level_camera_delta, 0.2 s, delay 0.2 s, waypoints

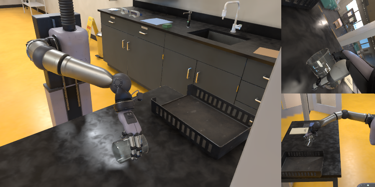R -17 494 515, -14 99 -9, 53 0 -85, 81, tips 13 -11 103, 17 88 105, 3 90 105, -10 90 102. Camera 533, 1 50 86, 100 -3 0

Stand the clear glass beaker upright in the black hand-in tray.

R507502502476500537500t500500500i500501499m500500500r500499500
